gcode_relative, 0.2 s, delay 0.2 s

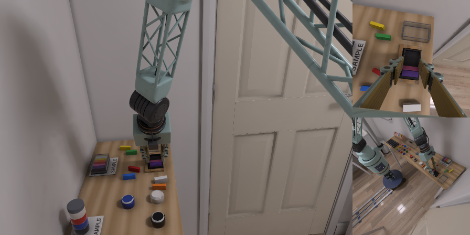R 768 403 44, 50 -1 -87, -1 -100 0, 45. Camera -65 392 618, 89 -8 -44, -11 -99 -3

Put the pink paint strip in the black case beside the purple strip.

G91 G1 X0.0 Y0.1 Z0.0 A0.0 B0.0 C0.0 S61.5
